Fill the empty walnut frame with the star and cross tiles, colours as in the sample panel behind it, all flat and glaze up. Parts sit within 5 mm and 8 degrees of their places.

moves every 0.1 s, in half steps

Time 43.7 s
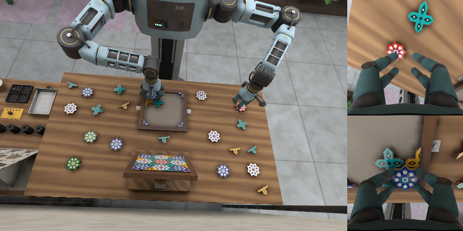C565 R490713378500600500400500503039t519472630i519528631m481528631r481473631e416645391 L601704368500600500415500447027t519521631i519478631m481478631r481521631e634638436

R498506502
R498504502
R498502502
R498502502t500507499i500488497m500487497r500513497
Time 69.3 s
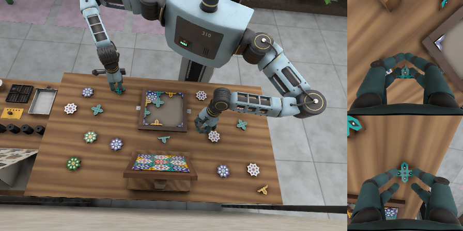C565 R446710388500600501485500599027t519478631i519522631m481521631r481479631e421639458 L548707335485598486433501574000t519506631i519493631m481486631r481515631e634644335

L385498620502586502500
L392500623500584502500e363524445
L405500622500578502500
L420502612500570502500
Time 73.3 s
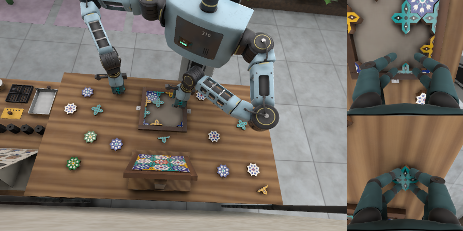C565 R447718388500600500485500599012t519486630i519515630m481515630r481487631e420641455 L522710368480598501502500600040t519529631i519473631m481473631r481527631e595653324

R502486502 L549468456499478490500
R504472500 L573484435500470486500r500505500
R515456492 L599496414502466484500i500498500
R530450482500502502500 L615498400502466482500
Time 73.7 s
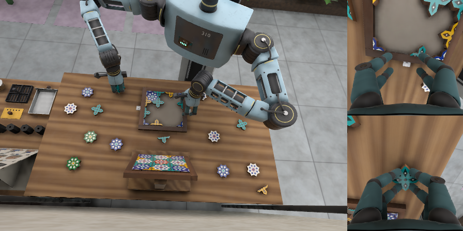C565 R448713387500600500485500599012t519486630i519515630m481515630r481487631e420640456 L535707357488599499484499599052t519534631i519466631m481465631r481534631e608649324

R556454465500506500500e491490441 L624500391502468484500
R580464446500510500500 L624500389502472486500
R607480431500512500500 L619502396503476488500
R624490421500512500500 L608504405503478488500
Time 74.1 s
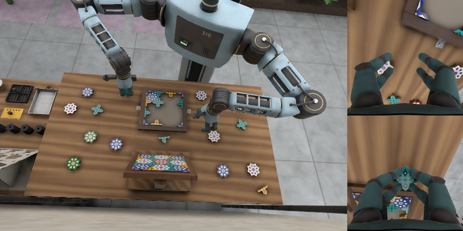C565 R462708377500600500491500600012t519486630i519515630m481515630r481487631e419639442 L556707338495600499468499595053t519535631i519466631m481465631r481534631e632643334

R633498416500512500500 L588506423501482490500
R635498414498512498500 L568506442501488492500
R627500419498512498500e557512352 L544508465
R614502428498512498500 L526510479500496498500
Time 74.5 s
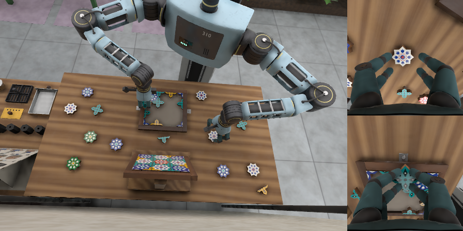C565 R485708362500600501498499600012t519486630i519515630m481515630r481487631e425642413 L567708328499600500462499592053t519535631i519466631m481465631r481534631e642641341

R592504443498510498500 L511510493
R572506457498508498500 L506510497
R545508473
R526510485 L500504502
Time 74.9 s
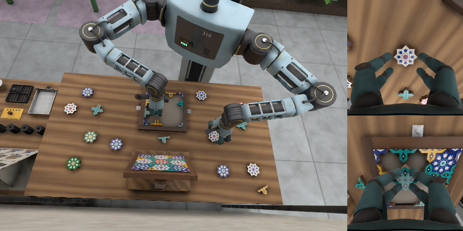C565 R497709355500600501502499600012t519486630i519515630m481515630r481487631e435643399 L568710327499600500461500592053t519535631i519466631m481465631r481534631e642641342

R511510493
R502510500
hold
R498504502
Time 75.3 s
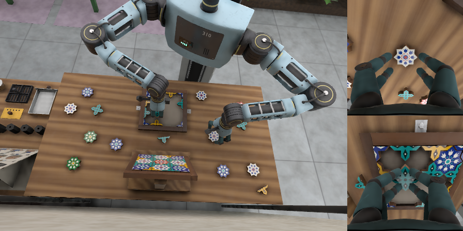C565 R498711354500600500502500600012t519486630i519515630m481515630r481487631e436644398 L568710327500600500461500592053t519535631i519466631m481465631r481534631e642641342

hold
hold
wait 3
R498500504 L496498504
R496500504
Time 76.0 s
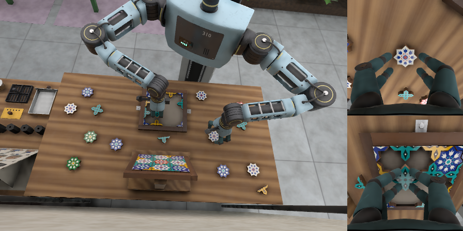C565 R498711354500600500502500600012t519486630i519515630m481515630r481487631e436645398 L568710327499600500461500592053t519535631i519466631m481465631r481534631e642641342

hold
hold
hold
R500502502 L498516502
R500506500500502500500 L498532502
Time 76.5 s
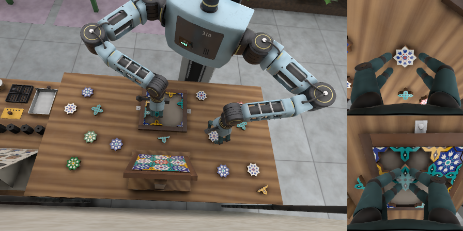C565 R497711354500600500502500600012t519486630i519515630m481515630r481487631e436645398 L568711327500600500461500592053t519535631i519466631m481465631r481534631e642641342

R500512500 L498540502
R500516502 L498534502
R500518502 L500524504
R500518502 L500512504t500495500i500505500m500505500r500495500
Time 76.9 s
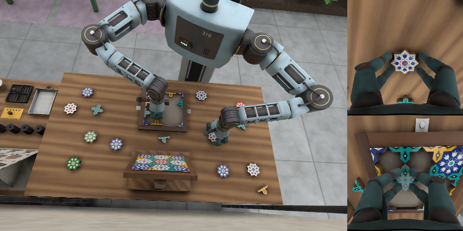C565 R498714354500600500503500600012t519486630i519515630m481515630r481487631e436646398 L568717327500600500461500592053t519535631i519466631m481465631r481534631e641643341

R500514502 L500506502
R500510504 Lt500495500i500505500m500505500r500495500
R498506504 L498502502t500495500i500505500m500505500r500495500
Rt500507497i500489495m500488495r500512495 Lt500495500i500505500m500505500r500495500
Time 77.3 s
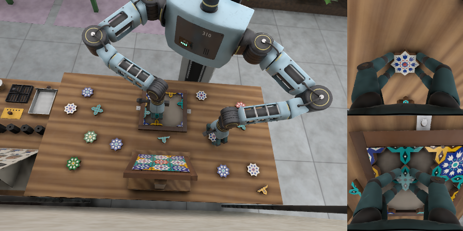C565 R498716354500600500503500600012t519486630i519515630m481515630r481487631e436647398 L568718327500600500461500592043t519529631i519470631m481470631r481529631e641644341

R498500502t500502499i500496499m500496499r500504499 Lt500499500i500501500m500502500r500495500
R500498502t500499500i500501500m500501500r500499500 Lt500497499i500505499m500505499r500495499
R500496502t500497500i500503500m500503500r500497500 Lt500493498i500513497m500512497r500490497
R500492502t500496500i500504500m500504500r500496500 Lt500489497i500519495m500518495r500484495
R500482502 Lt500489497m500518495r500483495
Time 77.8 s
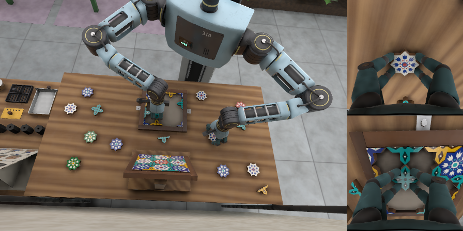C565 R498716354500600500503500600018t519483630i519518631m481518631r481484631e436647398 L568718327500600500461500592039t519527631i519472631m481472631r481527631e641644341

R496470502t500496500i500503500m500503500r500495500
R486458504
R468452504500502500500i500502500 L500496502
R436464503500506500500m500501500 L500484502
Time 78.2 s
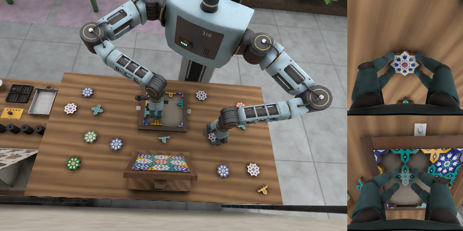C565 R495710354500600500503500600025t519479630i519521631m481521631r481479631e434644399 L568718327499600500461500592039t519527631i519472631m481472631r481527631e641644341

R406480505500508500500 L498470502
R374492507500512500500 L487458508500498498500
R354496509500512500500t500499501 L472452515500496498500
R342498510500514502500e456484592 L443456529500492498500e457496461
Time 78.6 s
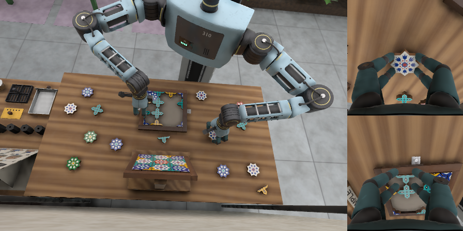C565 R476707355501600500510500600026t519479631i519521631m481521631r481479631e426642412 L566712328500600500460500592039t519527631i519472631m481472631r481527631e640643340

R340500511500514502500e466484585 L414464540500488500500e429502444
R340500509500514502500 L389480551500486500500e393510430
R342500508500514502500 L372490559500484500500e367518429
R352500507500514502500 L363496564500482500500
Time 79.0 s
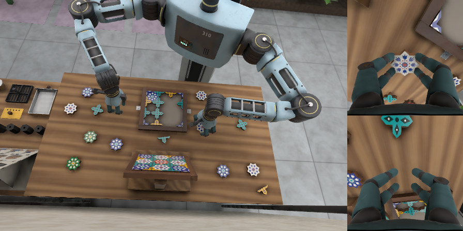C565 R448707356501600500518500598027t519478631i519521631m481521631r481479631e421639427 L548708336501600500453501588039t519527631i519472631m481472631r481527631e624644329

R366502508500512502500 L359498567500482502500
R392504507500510502500 L359500569500482502500
R418506506 L361500569500482502500
R450506504500504502500 L361498567500482502500
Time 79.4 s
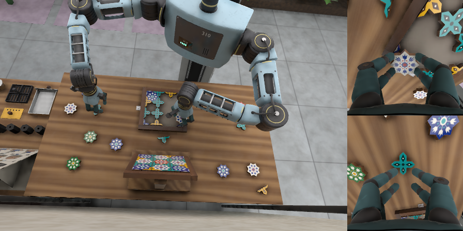C565 R427708357501600500524499597027t519478631i519521631m481521631r481479631e420640432 L524708347501600500443501582039t519527631i519472631m481472631r481527631e595648323

R472508503 L363498566500482502500
R488510501498502502500 L370500561500482504500
R498510502 L384502556500484504500
R502506502 L407504545500486504500
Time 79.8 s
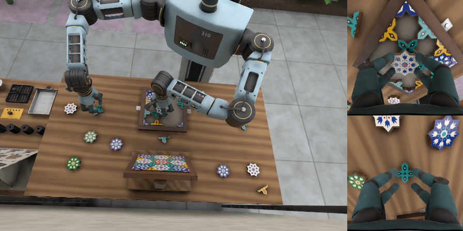C565 R423710357500600500525500597027t519478631i519521631m481521631r481479631e420640432 L500708358502600500435501576039t519527631i519472631m481472631r481527631e570650327

R504502502 L430506534498490504500
L456508521
L475510513
L491510505500498502500
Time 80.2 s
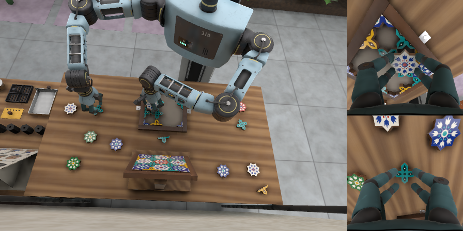C565 R423710357500600500525500597027t519478631i519521631m481521631r481479631e420640433 L490709362501600500432501573039t519527631i519472631m481472631r481527631e560651332

L498510502
L500506500
L502504500
hold
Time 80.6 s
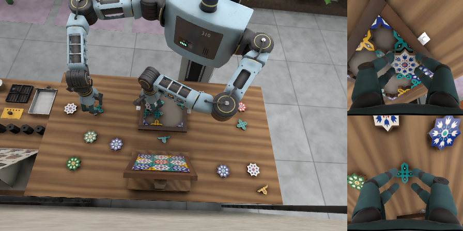C565 R423710357500600500525500597027t519478631i519521631m481521631r481479631e420640433 L489711363500600500431500572039t519527631i519472631m481472631r481527631e560652333

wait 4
R504498500
R506498499 L506498499
hold
hold
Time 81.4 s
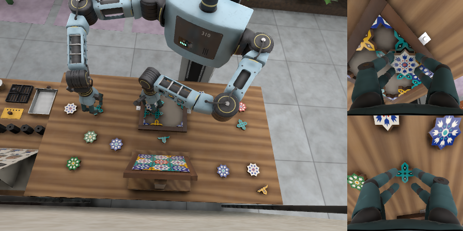C565 R423710357500600500525500597027t519478631i519521631m481521631r481479631e420640432 L490711362500600500431500572039t519527631i519472631m481472631r481527631e560652332

hold
hold
R502516500 L500502500
R504532500 L500504500
R504538500 L500506500
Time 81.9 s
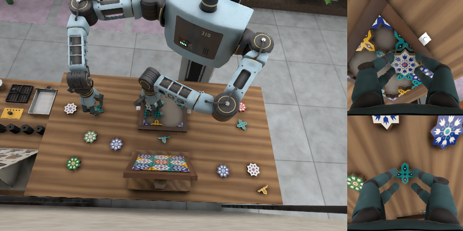C565 R424713357500600500525500597027t519478631i519521631m481521631r481479631e420641432 L490711362500600500431500572039t519527631i519472631m481472631r481527631e560652332

R504534502500500500500t500506500i500496500m500496500r500505500 L502508502
R502522502 L502508502
R502514502t500506499i500496500m500496500r500505500 L504508502
Rt500506499i500496500m500496500r500505500
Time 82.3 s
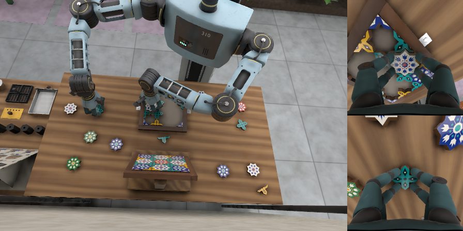C565 R424718357500600500525500597018t519484631i519518631m481518631r481483631e420643431 L489713362500600500431500572039t519527631i519472631m481472631r481527631e560653333

R502504502t500506500i500496500m500496500r500505500 L502504500
Rt500499500i500496500m500496500r500505500
Rt500502499i500496499m500496499r500504499 L502502502t500493498i500514496m500513497r500488497
Rt500506497i500490496m500490496r500509496 L502500502t500498499i500505499m500504499r500496499
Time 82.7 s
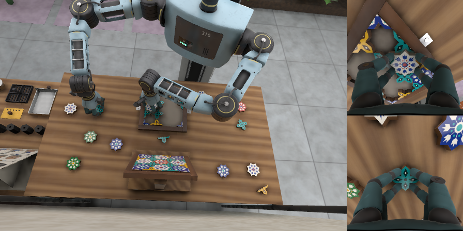C565 R424718357500600500525500597014t519486631i519516631m481516631r481485632e420643431 L490714362500600500431500572039t519527631i519472631m481472631r481527631e560653333

Rt500511496i500485494m500485494r500515493 L502498502t500501500i500499500m500499500r500501500
Rt500511496i500485494m500485494r500516493 L502496500t500503500i500496500m500497500r500503500
Rt500510496 L502492500t500504500i500495500m500495500r500505500
Ri500485494 L502480500r500504500
L504470500t500504500i500497500r500504500
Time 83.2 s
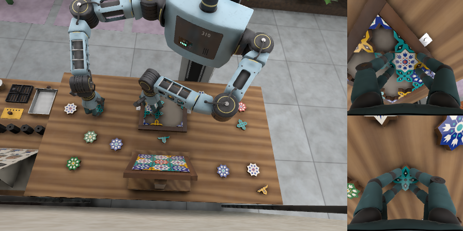C565 R424718357500600500525500597012t519487630i519515631m481515631r481486631e420643431 L489712362500600500431500572048t519531630i519467631m481467631r481531631e560653333

L513466494m500498500r500503500
R502496502 L528470483
R502486502 L552480462500496500500
R506472501 L576490443500494500500
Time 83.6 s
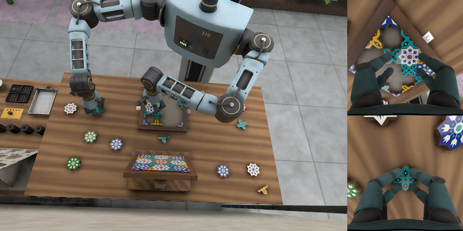C565 R423718357500600500525500597012t519487630i519515631m481515631r481486631e420643431 L493707359500600500431500572052t519534631i519466631m481466631r481534631e564650330

R518456502 L602496426500492500500
R535450504500498500500 L617498414500492500500
R568454510500494500500 L626500407500492498500
R598464515500492500500 L628500405502492498500
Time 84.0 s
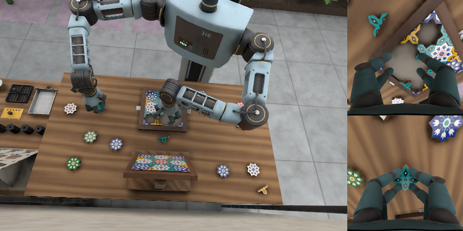C565 R429710358500600500524500597012t519487630i519515631m481515631r481486631e420641433 L512707345499600500427499569052t519534631i519466631m481466631r481534631e586649323

R631478519500490500500e502492484 L628500403502490498500
R649488521502490500500e504496469 L627500401500490498500
R662496523502488500500e509498453 L625500399500488498500
R666500525502488498500 L623500397500488498500
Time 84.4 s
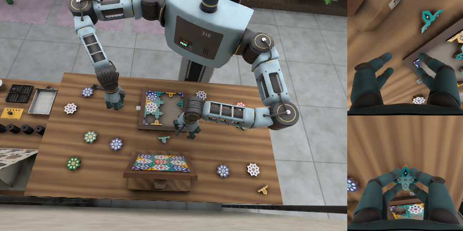C565 R453708361499600500518500598012t519487630i519515631m481515631r481486631e420640429 L533707328499600500423499564052t519534631i519466631m481466631r481534631e610646324

R668500525500488498500 L623500397500488498500
R666500527500488498500 L621500397500488498500
R666500527502488498500 L618500394498486498500
R664500525502488498500 L615500394498484498500
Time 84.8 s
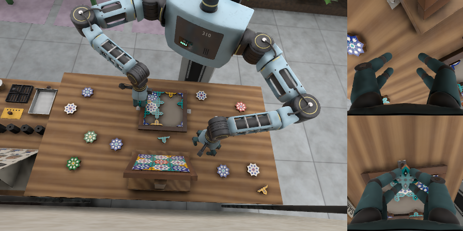C565 R482708365499600500511500599012t519487630i519515631m481515631r481486631e425642415 L554707309499600501419499558052t519534631i519466631m481466631r481534631e628644331

R656502524502488498500 L605500397498484498500
R639502522500490498500e569512401 L592502405500484498500
R613504519500492498500e561512422 L571504421500486498500
R586506516500494498500 L549506438498488498500
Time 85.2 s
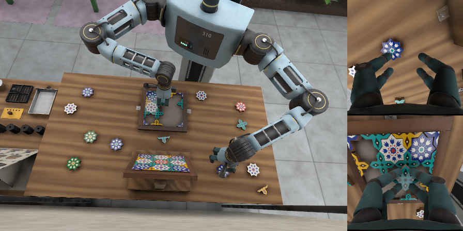C565 R506708368499600500505500600012t519487630i519515631m481515631r481486631e436645397 L571707292499600501414499550052t519534631i519466631m481466631r481534631e634643335

R556508512 L530506460
R533510508500496498500 L515508476498494498500
R515510504 L507508489
R504510504 L502508498
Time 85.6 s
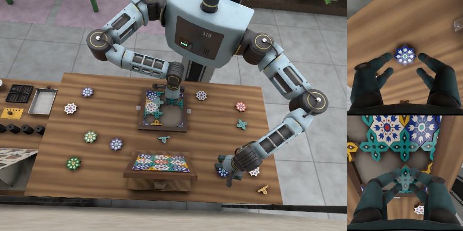C565 R514710370499600500502500600012t519487630i519515631m481515631r481486631e442647392 L575709286500600501412500547052t519534631i519466631m481466631r481534631e634643335

R500508502 L500506502498500500500
L498504502
hold
hold
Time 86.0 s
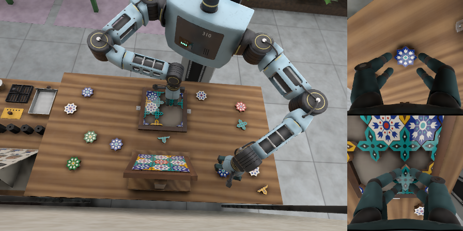C565 R514711370500600500502500600012t519487630i519515631m481515631r481486631e442647392 L576710286500600500412500547052t519534631i519466631m481466631r481534631e634643335

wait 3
R498500502 L498498504
R496500504 L496498504
L496498504
hold
R498500502
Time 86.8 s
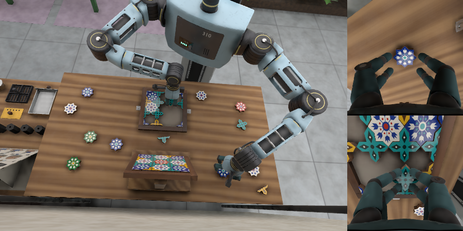C565 R514711370500600500502500600012t519487630i519515631m481515631r481486631e442647392 L575710286500600500412500547052t519534631i519466631m481466631r481534631e633643335

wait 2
R500502502 L500514502
R500506500500498500500 L500530502
R500512500 L500538502
R500516502 L498534502
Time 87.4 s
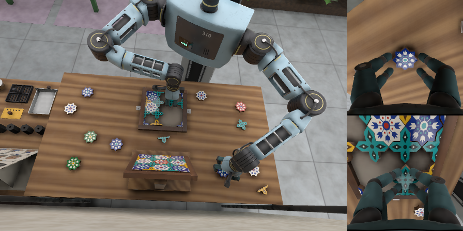C565 R514712369500600500501500600012t519487630i519515631m481515631r481486631e442648392 L575714286500600500412500547052t519534631i519466631m481466631r481534631e633644334

R500518502 L498524502
R500516502 L500514504t500495500i500505500m500505500r500495500
R500514502 L500506502
R498510504 Li500505500m500505500r500495500
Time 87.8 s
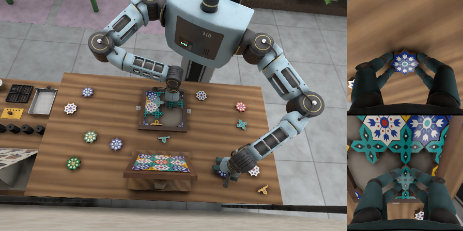C565 R514715369500600500501500600012t519487630i519515631m481515631r481486631e442649392 L575718286500600500412500547046t519531631i519469631m481469631r481531631e632646334

R498506504 Lt500496500i500505500m500505500r500495500
Rt500507497i500488495m500489495r500511495 Lt500496500i500505500m500505500r500495500
Rt500502500i500496499m500496499r500504499 Lt500501500i500501500m500501500r500499500
R500498502t500499500i500501500m500501500r500499500 Lt500497500i500507499m500507499r500494499
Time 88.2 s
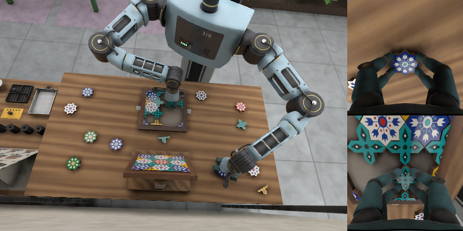C565 R514716370500600500501500600013t519487631i519516631m481515631r481486631e442650392 L575718286500600500412500547042t519529631i519471631m481471631r481529631e632646334

R500496502t500497500i500503500m500503500r500497500 Lt500492499i500514497m500513497r500487497
R500492502t500496500i500505500m500505500r500495500 Lt500489497i500518495m500517495r500483495
R498482502
R498470500t500494500i500505500m500505500r500494500 Lm500516496
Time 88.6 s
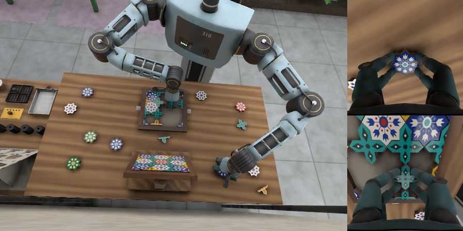C565 R514715370500600500501500600021t519483631i519520631m481520631r481482631e442649392 L575718286500600500412500547039t519528630i519473631m481472631r481527631e632646334

R489458493t500483500i500515500m500515500r500484500 Lr500484496
R478454482i500513500 L498496504
R453464463 L498484504
R433478443500498500500 L498470504
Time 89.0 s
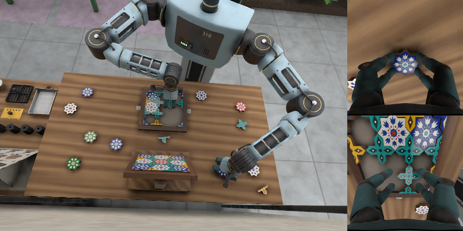C565 R511708366500600500501500600049t519467631i519532631m481532631r481468631e440645394 L575718286500600500412500547039t519528630i519473631m481472631r481527631e632645334

R411490424i500502500 L491458513500502500500
R397496411 L483452530e506480501
R388498404 L467456560500506500500
R386498403498498500500 L450464588500508500500
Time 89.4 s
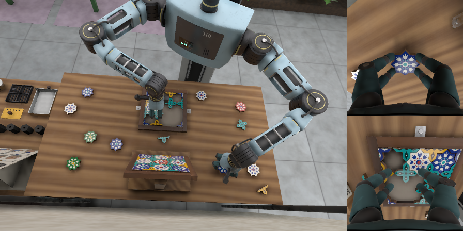C565 R494707351500600501500499600052t519466631i519534631m481534631r481466631e435643399 L572710290500600499412500548039t519528630i519473631m481472631r481527631e634643335

R386498403 L435478614502512500500
R386500403 L423490632502514500500
R386500403 L418496642502514500500
R388500402 L416500647502514500500
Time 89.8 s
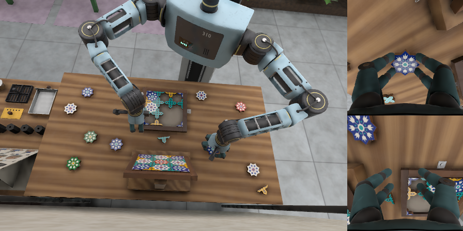C565 R474707334501600501499499600052t519466631i519534631m481534631r481466631e435643399 L560707311500600499416501554039t519528630i519473631m481472631r481527631e633643334

R395500408 L417500649502514500500
R406502418496498502500 L417500649502516500500e425516460
R424504434 L417498649502516500500
R442506450 L417498649502516500500
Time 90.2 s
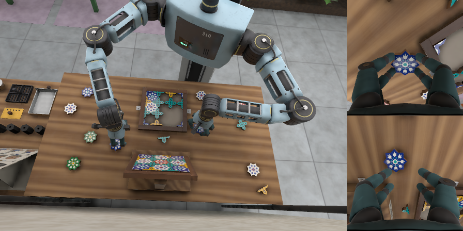C565 R457707319501600501499499600052t519466631i519534631m481534631r481466631e440643393 L546708336500600499421501562039t519528630i519473631m481472631r481527631e621646328

R462508468 L417498649502514502500
R478510482 L418500646502514502500
R491510493 L423500638502514502500
R496510498 L432502627502512500500
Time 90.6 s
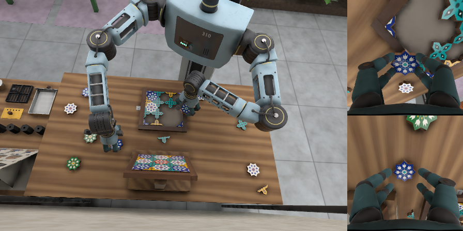C565 R452709314500600500499500600052t519466631i519534631m481534631r481466631e444644390 L531708361501600499427501568039t519528630i519473631m481472631r481527631e597651323

L444504603502510502500
R502504502 L457506580502508502500
L472508554
L486510532
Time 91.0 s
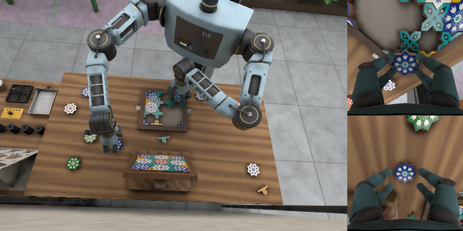C565 R452710314500600500499500600052t519466631i519534631m481534631r481466631e444644390 L523709376501600500430501572039t519528630i519473631m481472631r481527631e579655326

L494510515500502502500
L499510506
hold
L502504502
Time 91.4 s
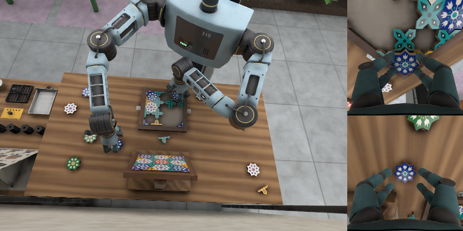C565 R452710314500600500499500600052t519466631i519534631m481534631r481466631e444644390 L522711378500600500431500573039t519528630i519473631m481472631r481527631e578656326

hold
hold
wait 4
R504498502 L502500500
hold
